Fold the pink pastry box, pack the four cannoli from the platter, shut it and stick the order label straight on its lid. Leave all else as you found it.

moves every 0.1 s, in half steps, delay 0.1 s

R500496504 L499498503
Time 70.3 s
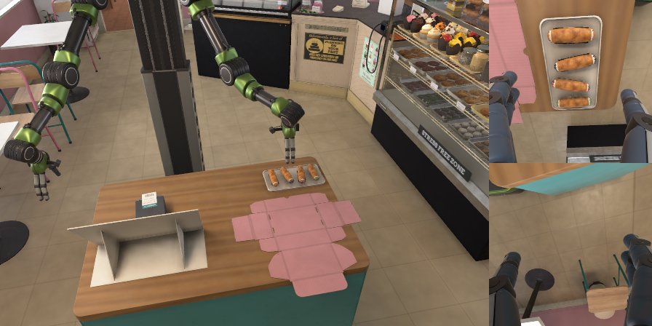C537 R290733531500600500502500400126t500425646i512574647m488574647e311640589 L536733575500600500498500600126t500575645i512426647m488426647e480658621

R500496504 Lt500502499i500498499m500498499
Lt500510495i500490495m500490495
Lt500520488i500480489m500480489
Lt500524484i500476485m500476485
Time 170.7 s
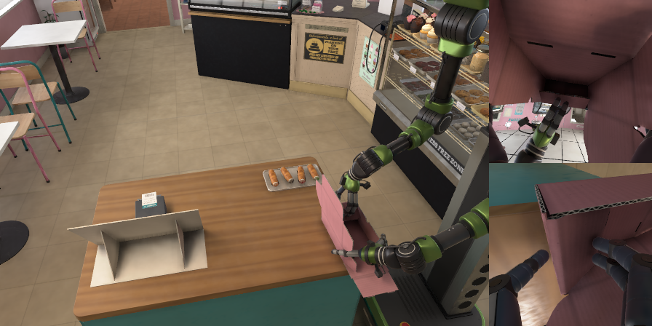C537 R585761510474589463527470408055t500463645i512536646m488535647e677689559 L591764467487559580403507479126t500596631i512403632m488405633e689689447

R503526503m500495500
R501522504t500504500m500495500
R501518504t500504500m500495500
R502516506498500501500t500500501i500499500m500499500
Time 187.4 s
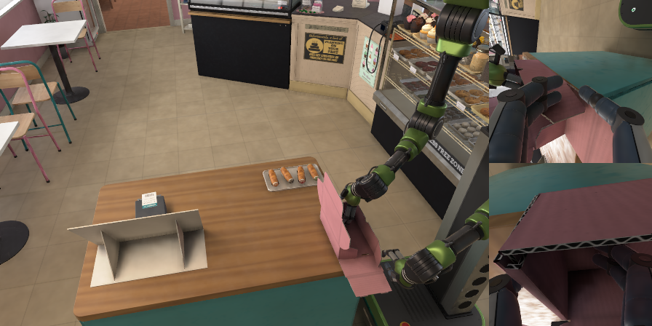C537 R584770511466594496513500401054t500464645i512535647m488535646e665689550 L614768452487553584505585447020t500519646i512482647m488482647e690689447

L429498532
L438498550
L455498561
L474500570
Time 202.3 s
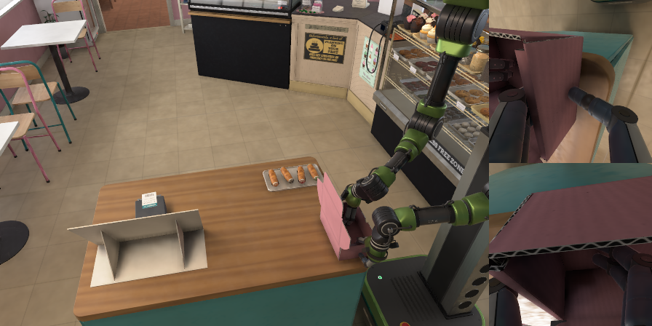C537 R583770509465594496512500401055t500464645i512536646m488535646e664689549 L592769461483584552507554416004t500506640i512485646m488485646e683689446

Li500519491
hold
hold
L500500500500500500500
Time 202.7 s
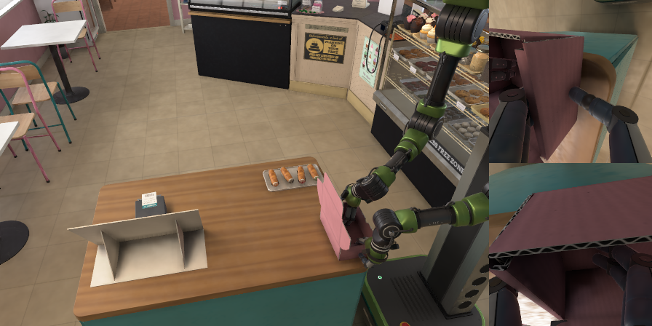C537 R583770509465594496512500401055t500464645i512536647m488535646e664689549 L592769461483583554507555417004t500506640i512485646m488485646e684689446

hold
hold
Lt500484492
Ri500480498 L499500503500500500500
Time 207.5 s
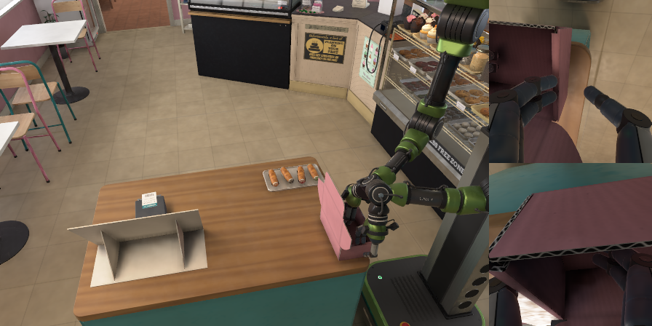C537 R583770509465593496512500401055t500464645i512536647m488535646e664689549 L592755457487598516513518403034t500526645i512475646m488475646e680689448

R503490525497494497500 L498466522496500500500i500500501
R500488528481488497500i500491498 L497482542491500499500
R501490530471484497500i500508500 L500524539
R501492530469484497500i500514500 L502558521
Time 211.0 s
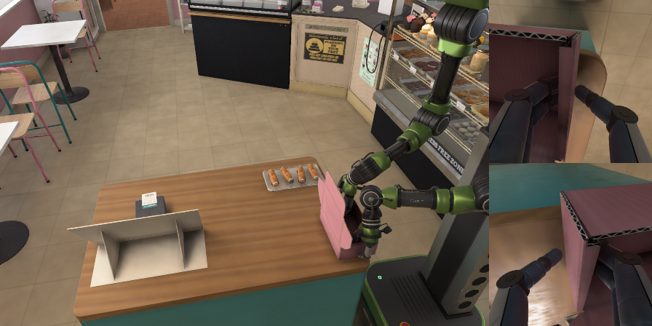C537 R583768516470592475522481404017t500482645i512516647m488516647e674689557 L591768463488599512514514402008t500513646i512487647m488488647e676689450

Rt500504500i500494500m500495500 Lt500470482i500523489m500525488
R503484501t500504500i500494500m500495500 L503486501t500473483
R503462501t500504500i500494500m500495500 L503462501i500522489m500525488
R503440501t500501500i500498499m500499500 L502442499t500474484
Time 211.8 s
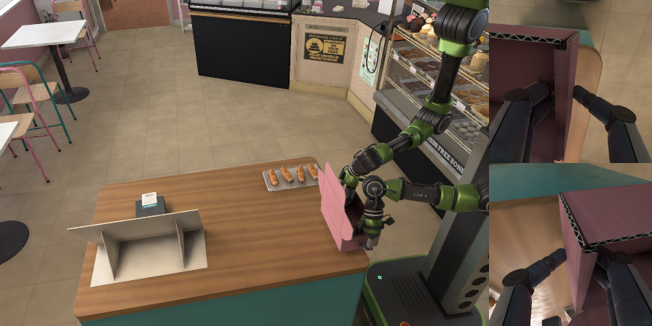C537 R583755516470592475522481404004t500489644i512509646m488509646e676689559 L591755463488599512514514402003t500509644i512489646m488489646e678689449

L502464499
R503484501
hold
R500498500
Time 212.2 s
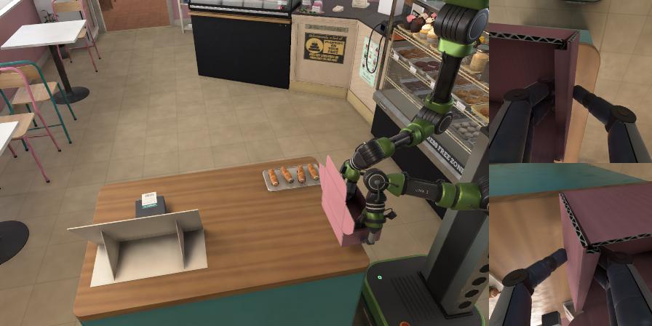C537 R584749516470592475522481404003t500489644i512509646m488509646e677689559 L591749463488599512514514402003t500509644i512489646m488489647e679689449

hold
L503498501 B500499501
B500494501
R503498501 B500487502
B501480504
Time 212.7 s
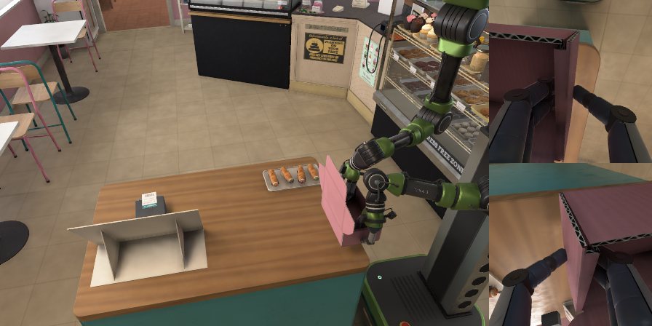C537 R583749516470592475522481404003t500489644i512509646m488509646e677689560 L591749463488599512514514402003t500509644i512489646m488489646e678689450

L500498506 B501474506
B501468507
B501462508
Lt500475485i500522488m500525487 B502456509
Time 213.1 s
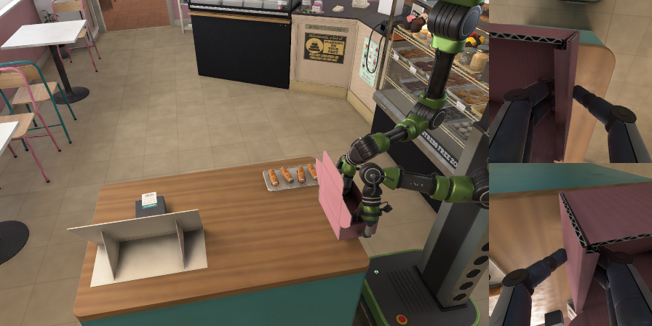C537 R581749525471592474524481405003t500489644i512509646m488509646e674689570 L590749472488599512515514402003t500509644i512489646m488489647e677689460

B502451510
B502447511
B502443512
B502439512
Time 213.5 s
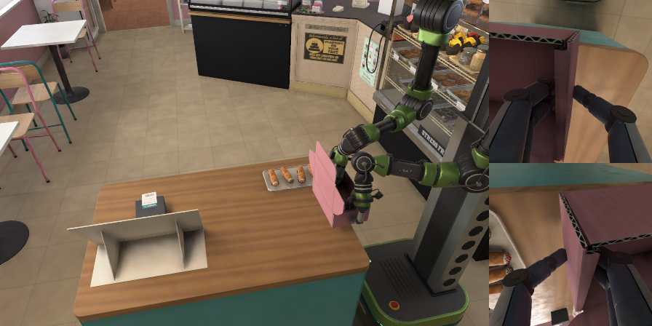C537 R577749541471592473526481405003t500489644i512509646m488509646e668689589 L587749489487598512518514403003t500509644i512489645m488489646e675689479

B502435513
B502433514
B503431514
Rt500525486i500476487m500477488 B503430514
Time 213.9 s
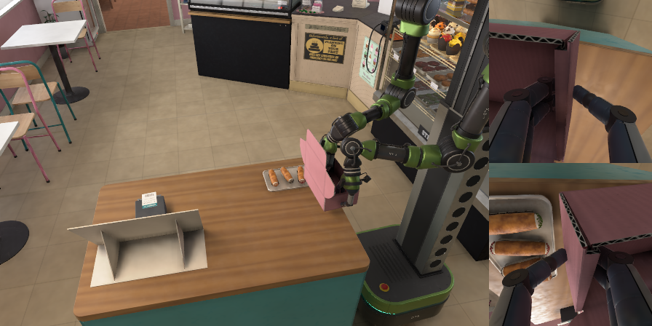C537 R570749564473592472530481407003t500489644i512509646m488509646e659689615 L583749512487599511522514403003t500509644i512489645m488489646e670689505

B503430514
B503431515
B503431514
B502432514
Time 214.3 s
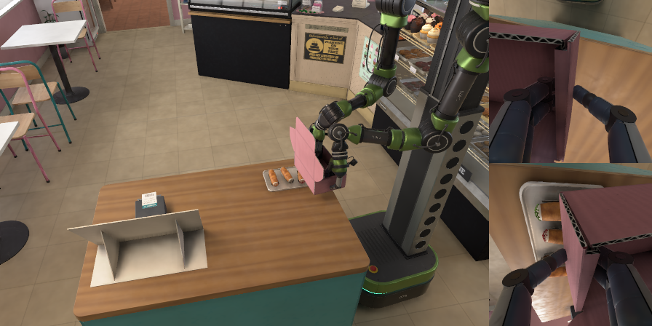C537 R562749588474592471534481408003t500489644i512509646m488509646e649689642 L576749536486599510526514404003t500509644i512489645m488489646e664689533

B502434513
B502437513
B502441512
B502445512
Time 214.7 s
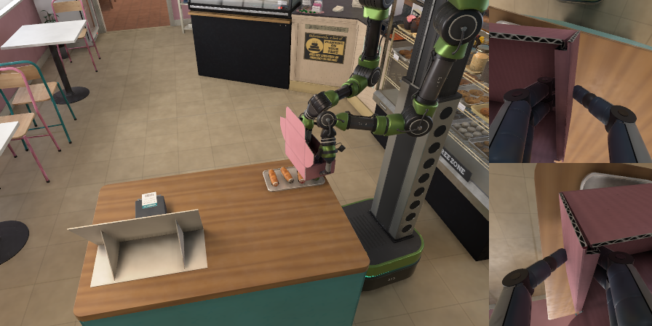C537 R553749610475592470538481409003t500489644i512509646m488509646e638689668 L570749559486599510530514406003t500509644i512489645m488489646e658689560

B502449511
B502454510
Lt500475486i500523488m500525486 B502460508
B501465507
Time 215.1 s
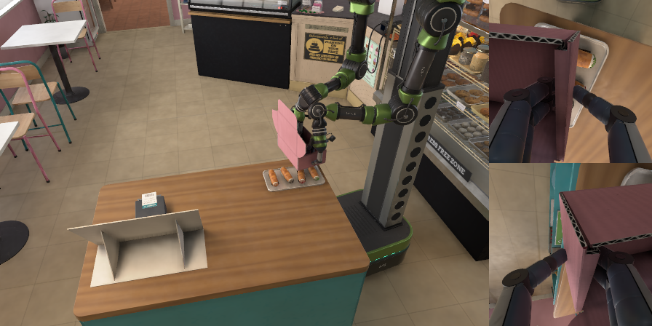C537 R545749627476592469541481411003t500489644i512509646m488509646e628689688 L564749577486599509533513407003t500509644i512489645m488489646e652689580

B501471506
B500478505
B500484503
B500491502
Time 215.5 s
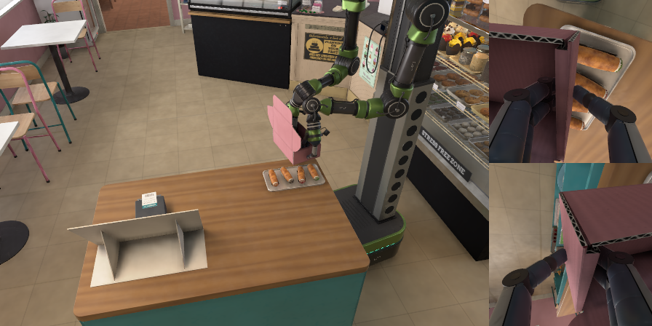C537 R541749637477592468542480412003t500489644i512509646m488509646e623689699 L560749587486599509535513407003t500509644i512489645m488489646e648689592

B501496502
B500496506
B500491514
B500486524
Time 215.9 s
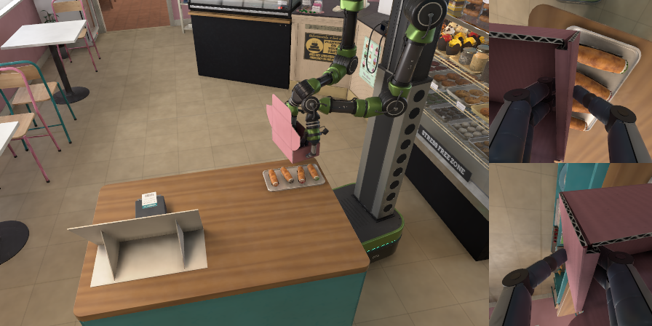C537 R540749638477592469543481412003t500489644i512509646m488509646e621689701 L559749588486599509535514407003t500509644i512489645m488489646e648689594

B501480532
B501474540
B501469548
B501466555
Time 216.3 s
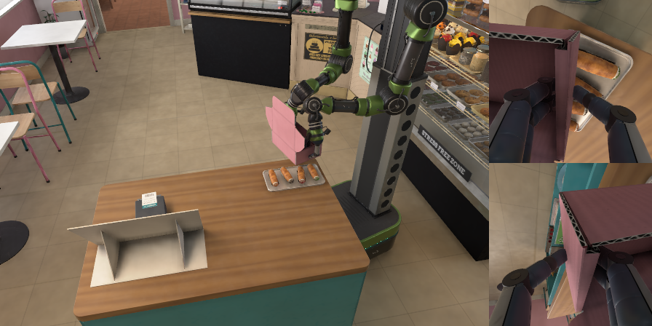C537 R539749635480592467551481416003t500489644i512509646m488509646e613689705 L563749587485599508544514411003t500509644i512489645m488489646e649689601

B502462562
B503458568
B503455573
B504453576
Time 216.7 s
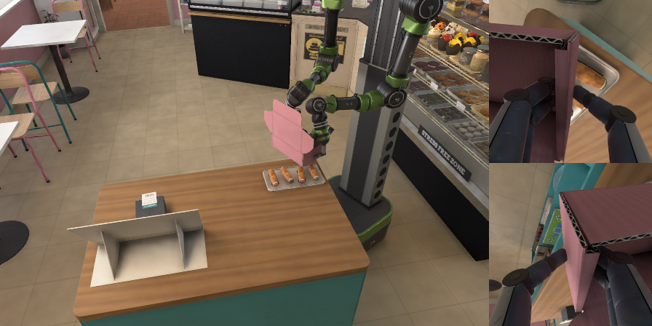C537 R537749628486592464565481427003t500489644i512509646m488509646e597689711 L569749586484599505559514421003t500509644i512489645m488489646e652689615

B504451579
B504449582
B504448584
B504448584
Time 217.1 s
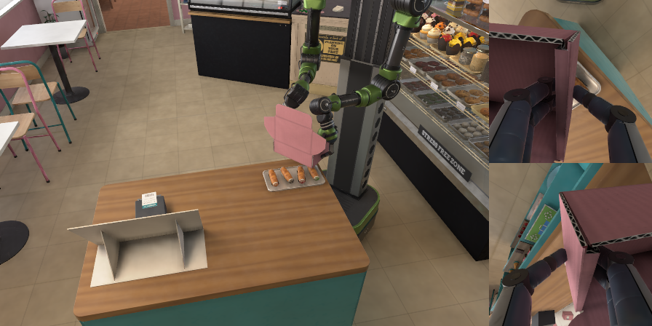C537 R535749620495592461581481444003t500489644i512509646m488509646e575689714 L576749586483599501576514436003t500509644i512489645m488489646e650689634

Lt500476487m500526486 B504449584
Rt500524487m500476487 B504449582
B504451579
B503453576
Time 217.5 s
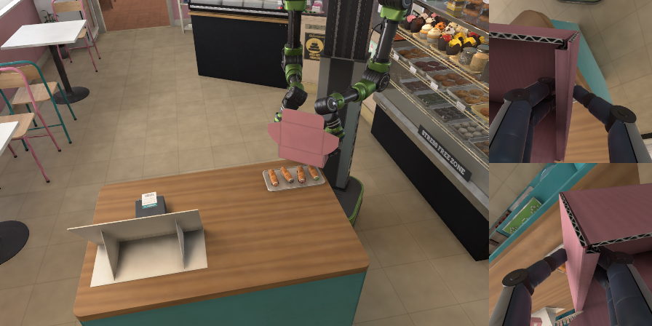C537 R536749612504592461591481463003t500489644i512509646m488509646e552689712 L584749588483599497588514455003t500509644i512489645m488489646e644689653

B503456572
B502458567
B502462561
B502466554
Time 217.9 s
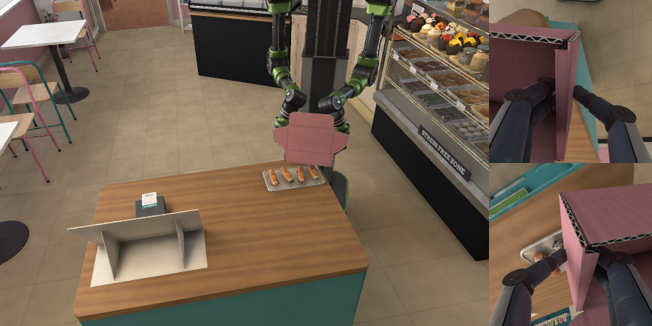C537 R539749603513592463597481486003t500489644i512509646m488509646e532689705 L591749591485599493596514477003t500509644i512489645m488489646e635689667

B502471547
B501476539
B500481531
B500486523
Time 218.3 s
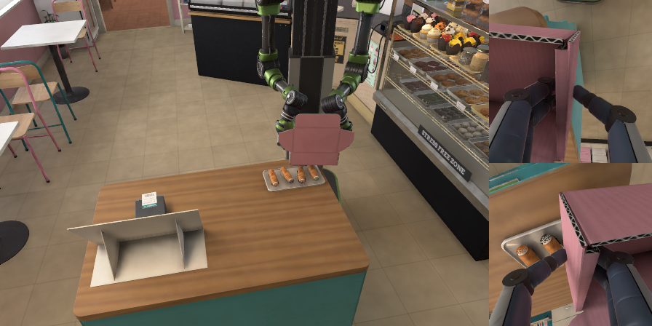C537 R541749599518592465598481499003t500489644i512509646m488509646e520689699 L594749594486599491599513490003t500509644i512489645m488489646e628689676

B500492514
B500496506
B500496501
B500491501
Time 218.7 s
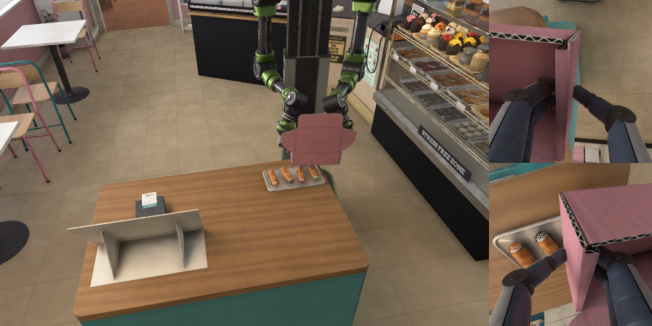C537 R542749597520592466598481505003t500489644i512509646m488509646e517689696 L596749595486599490599513496003t500509644i512489645m488489646e625689679

B500483503
B500476504
B500470505
B501464506
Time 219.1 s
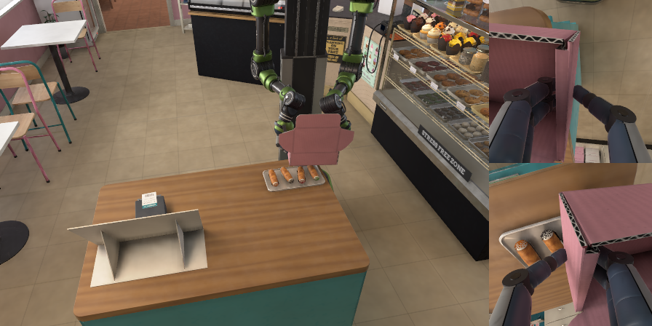C537 R538749597520592466598481506003t500489644i512509646m488509646e510689696 L591749595486598490599514497003t500509644i512489645m488489646e619689679

B501458507
B501453508
B500449510
B501444511
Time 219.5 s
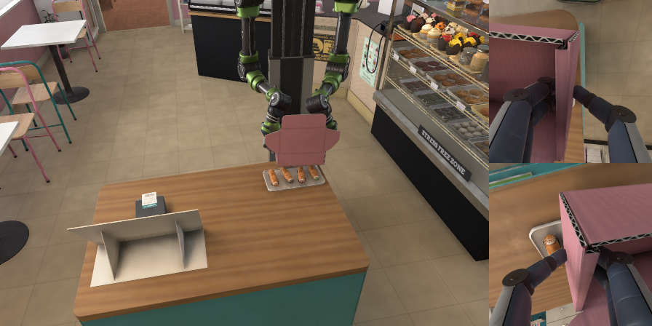C537 R522749596521592467598481508003t500489644i512509646m488509646e493689695 L576749596486599490599514499003t500509644i512489645m488489646e602689680

B501440511
B501437511
Li500524487 B501434511
B501432512
